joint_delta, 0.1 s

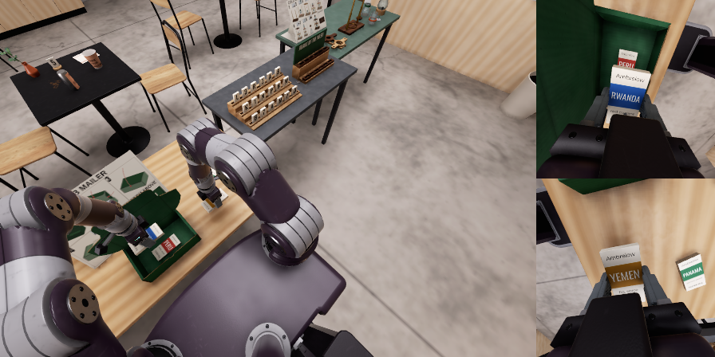R joints -3 51 46 66 0 17 -87, 447 -172 885, -1 0 -100, 100 0 -1, 54. L joints -12 47 28 85 0 21 -78, 459 106 966, 0 0 -100, -100 0 0, 54. Torso joints 890. Base. Camera -8 -48 1751, 36 -36 -86, -71 -71 0

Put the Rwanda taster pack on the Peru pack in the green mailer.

R500500500500501501499491 L493586506439501464507491 B500500500
